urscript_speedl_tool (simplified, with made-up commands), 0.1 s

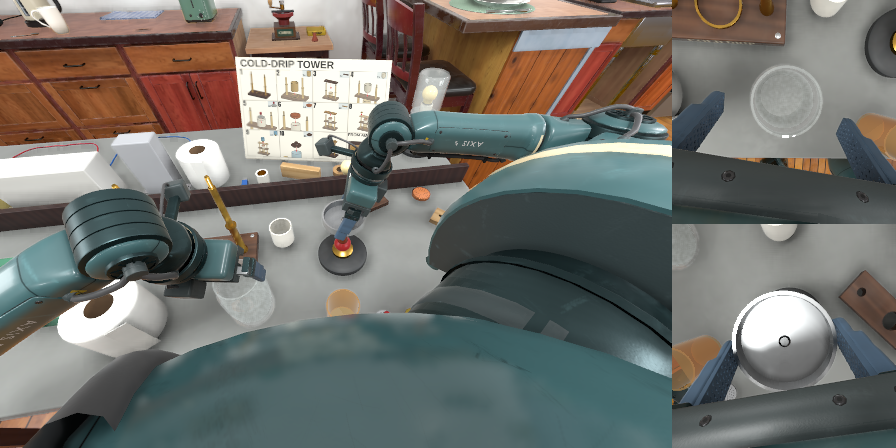R 17 390 349, -30 95 4, 13 0 99, 90. L -184 365 200, 0 94 33, 100 1 -2, 110. Base. Head -38 50. Camera 541, 0 77 64, 100 0 0

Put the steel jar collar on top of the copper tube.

right: speedl(in_tool([-0.011, -0.001, 0.035, 0.00, 0.00, 0.00]), a=5)
right: rq_move(61)
left: speedl(in_tool([0.000, 0.000, 0.000, 0.00, 0.00, 0.00]), a=5)
left: rq_move(1)
set_base([0.000, 0.000, 0.00])
set_head([0.00, 0.00])
